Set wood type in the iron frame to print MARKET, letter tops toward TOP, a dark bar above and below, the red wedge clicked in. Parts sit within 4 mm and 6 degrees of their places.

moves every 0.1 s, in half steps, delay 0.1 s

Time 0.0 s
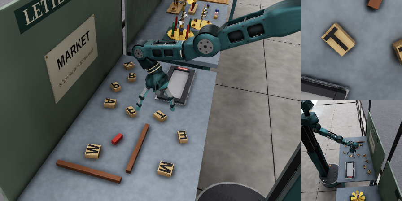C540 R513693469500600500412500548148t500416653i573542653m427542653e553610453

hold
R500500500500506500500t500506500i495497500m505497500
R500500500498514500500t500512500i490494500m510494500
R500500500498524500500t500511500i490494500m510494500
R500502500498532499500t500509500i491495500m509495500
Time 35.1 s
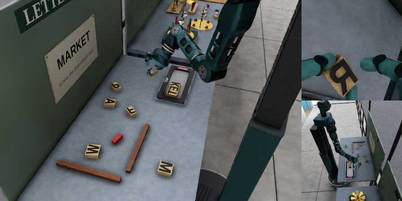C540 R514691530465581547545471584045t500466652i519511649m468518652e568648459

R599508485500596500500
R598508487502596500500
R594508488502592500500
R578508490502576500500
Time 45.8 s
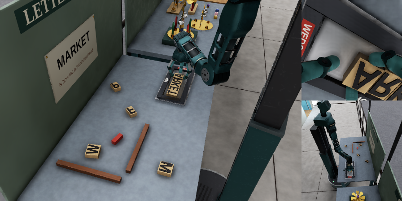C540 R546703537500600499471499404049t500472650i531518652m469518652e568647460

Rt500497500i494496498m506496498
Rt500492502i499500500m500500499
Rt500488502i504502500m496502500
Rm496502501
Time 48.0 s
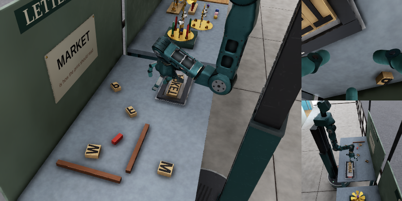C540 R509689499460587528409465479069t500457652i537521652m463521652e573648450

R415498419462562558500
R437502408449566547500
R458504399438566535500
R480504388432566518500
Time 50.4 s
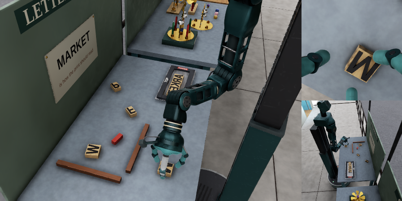C540 R521698389497599488529512595069t500457652i537521652m463522652e578648455

R496530501t500502500i498499500m502499500
R496534501t500508500i493496500m507496500
R498530500t500512500i490494500m510494500
R500518502t500512500i490494500m510494500
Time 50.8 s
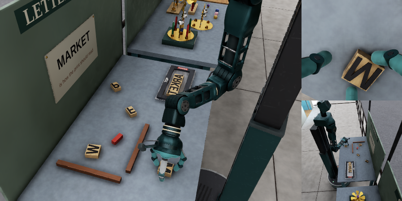C540 R521705389497599488529512595056t500464652i532518652m468519652e578648455

Rt500500499i498499499m502499499
R500502500t500500499i494497498m506496498
Rt500502498i490494496m511494496
hold
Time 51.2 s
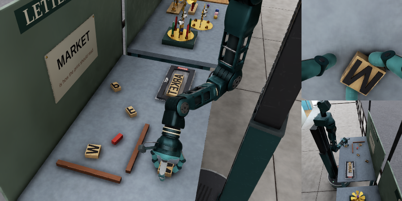C540 R521705389497599488529512595052t500468651i531518652m469518652e578648455

Rt500503499
hold
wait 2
R501468504500498502500
R503436512500494502500
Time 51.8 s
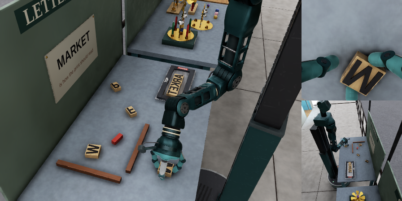C540 R521703389496599489528512595050t500471650i530518652m469518652e578648455

R508426541500480500500
R514440577500464500500
R519468607500452500500
R522492622502446500500
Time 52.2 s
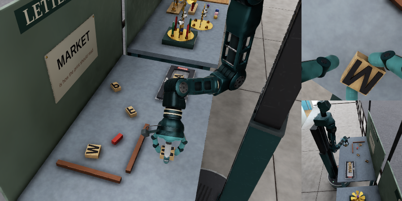C540 R523691403498599488507512599050t500471650i530518652m469518652e584647456

R526502628501444498500
R517500623500450502500
R475494611500470516500
R429492599501492533500
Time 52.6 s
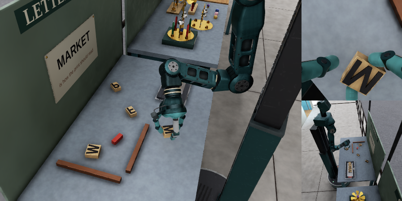C540 R524691428497599486475513596050t500471650i530518652m469518652e586647449

R405492596506502542500
R407494602514500544500
R415496610526494541500
R427500618535486537500
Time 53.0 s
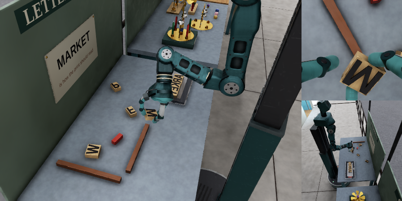C540 R505689448469595494472497596050t500471650i530518652m469518652e579648447

R443506624547476532500
R457510631555466524500
R476508633565454514500
R492506633571444504500
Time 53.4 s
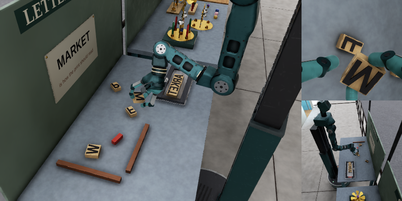C540 R496690475451585516454459579050t500471650i530518652m469518652e573648450

R511506627571436488500
R530504618568432474500
R549502604558432460500
R565500594549432447500
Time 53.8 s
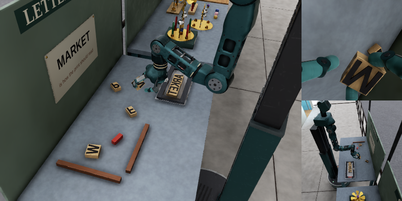C540 R501691500451582530421444525050t500471650i530518652m469518652e569648452

R581498582538434436500
R594498570524438429500
R611500552507444426500
R621504535489452427500
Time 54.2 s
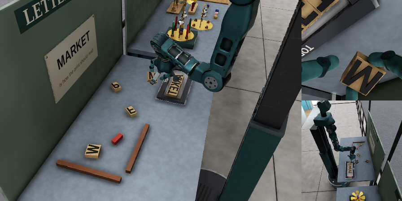C540 R520691514478593529404484478050t500471650i530518652m469518652e567648454

R626512520470456435500
R617520518461458447500
R585520556474444467500
R551516605492424485500
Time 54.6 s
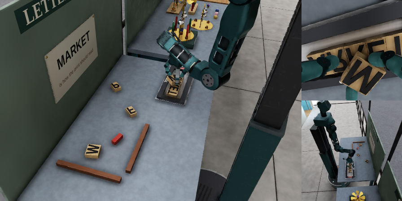C540 R544694520507600506416510447050t500471650i530518652m469518652e567648456

R531510632501414496500
R525506634503414497500
R521502614504428499500
R516502585504446501500
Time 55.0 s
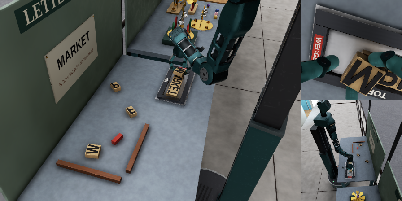C540 R549696545505599509458510410050t500471650i530518652m469518652e566647464

R509500547504470501500
hold
hold
hold
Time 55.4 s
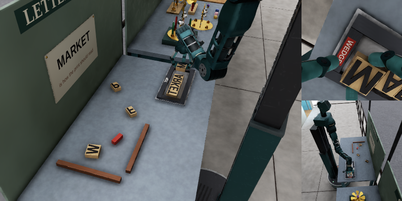C540 R550696551503599511470512405050t500471650i530518652m469518652e566646466

hold
hold
hold
hold
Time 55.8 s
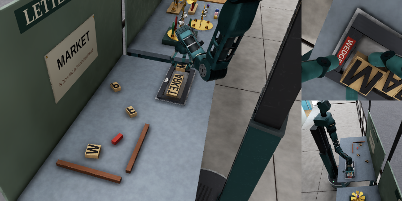C540 R550696551503599512470512405050t500471650i530518652m469518652e566646466

R502508500
R504518499500498498500
R504526499
R502528500
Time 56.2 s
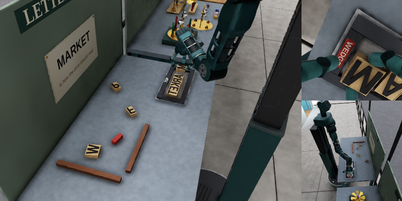C540 R551699551504599511471512405050t500471650i530518652m469518652e566646466

R500524502
R500518502
R501510504
hold
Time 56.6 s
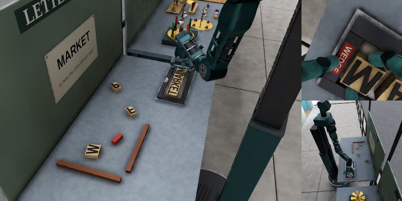C540 R551703551504599511471512405050t500471650i530518652m469518652e566646466

R501500504t500497501i494496498m507496498
Rt500492502i500500499m501500500
Rt500489502i504502500m497502500
Ri504502500m496502500
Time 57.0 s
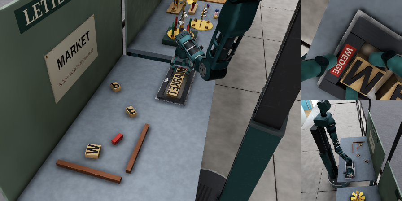C540 R551703552504599511471512405057t500464652i532519652m468519652e566646466

Ri504502501
Ri502501501
R500500500
R500500502
hold
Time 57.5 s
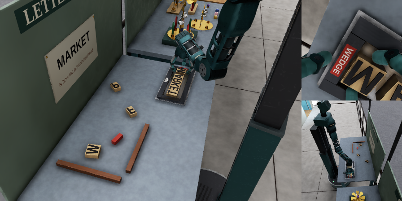C540 R551703552504599511471512405065t500460652i536521653m465520652e566646467

hold
hold
R496468493
R492440481500496500500
R476444442500488500500
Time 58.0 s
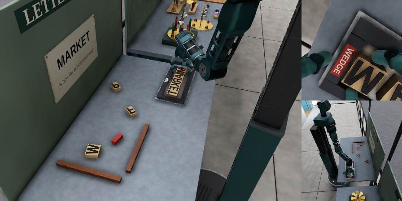C540 R551699551503599512471512405065t500460652i536521653m465520652e566647465

R460472400498480500500t500503500i497498500m502499500
R448492375496472501500t500508500i492496500m507496500
R444502367494468501500t500502500i498499500m501499500
R444508365494462499500t500504499i494497498m506497499
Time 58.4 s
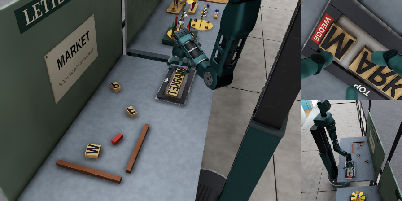C540 R542694531502599511486511402055t500465652i531518653m468518652e573648449

R440512366494456499500t500502500i498499500m502499500
R433512370494448501500t500504500i496498500m504498500
R426510376494444501500t500504501i497498501m503498501
R423510374494440499500i497498500m504498500
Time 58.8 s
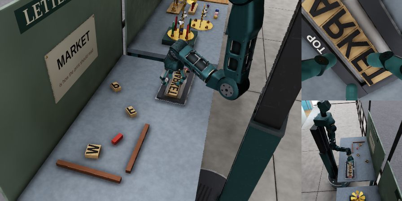C540 R530695504499600508519508402048t500468652i528516652m471517652e585647440

R427510371494436499500t500502499i497498499
R432510368494434499500t500506498i492495497m508496497
R440510366494434499500t500501500i499500500m501500500
R447510362493434497500t500499501i502501501
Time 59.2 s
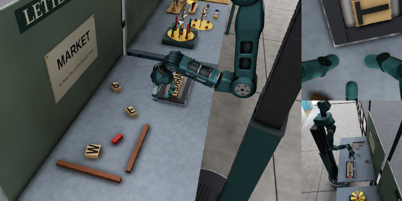C540 R515697478498600505560505420036t500473651i522513651m477513651e591646447

R453510359495436497500
R459510358495438497500
R463510361495442497500
R468508382495454497500
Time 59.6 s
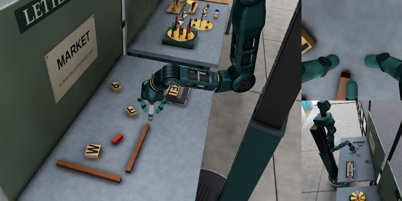C540 R507699449499600502589502454041t500471652i525515652m475514652e586647454

R475506411496468499500
R485504452496482499500
R494502483
hold
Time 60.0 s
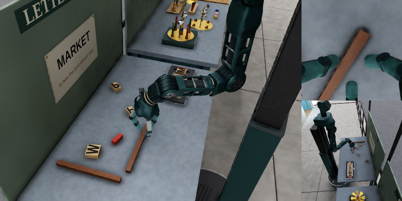C540 R503700434500600501596500472041t500471652i525515652m475515652e580648453

hold
R502514500
R502530500500502500500t500503500i498499500m502499500
R502536500t500508500i493496500m507496500
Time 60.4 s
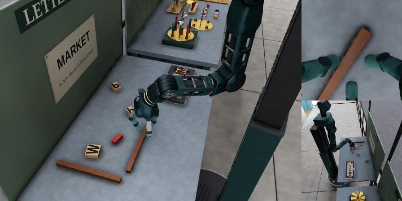C540 R503702434500600500596500472041t500471652i525515652m475515652e581648454

R500530500t500512500i490494500m510494500
R500516500t500512500i490494500m510494500
R500506500t500501500i497498500m503498500
Rt500509494i489494493m510494493
